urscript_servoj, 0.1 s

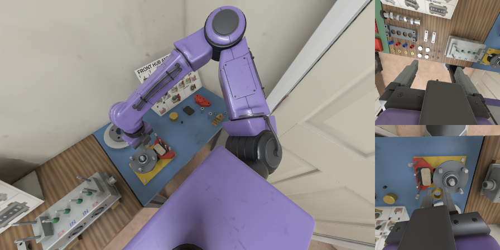R joints 129 30 53 123 -48 -73 -94, 387 -89 163, 0 -1 -100, -17 99 -1, 26. L joints 167 -7 -37 99 40 -89 -13, 420 429 379, 0 0 -100, 0 -100 0, 94. Torso joints 755. Base. Head -46 56. Camera 99 -51 659, 39 -40 -83, -72 -70 0
servoj([2.2493, 0.5247, 0.9222, 2.1418, -0.8299, -1.2694, -1.6321]) # right
rq_move(183) # right
servoj([2.9155, -0.1264, -0.6399, 1.7349, 0.6985, -1.5514, -0.2221]) # left
rq_move(0) # left
set_torso([0.755])
set_base([0.000, 0.000, 0.0000])
set_head([-0.7999, 0.9816])

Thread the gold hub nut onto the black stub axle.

servoj([2.1522, 0.3984, 0.9865, 2.0835, -0.8726, -1.2391, -1.7123]) # right
rq_move(205) # right
set_base([0.000, 0.000, 0.0001])
set_head([-0.7979, 0.9808])
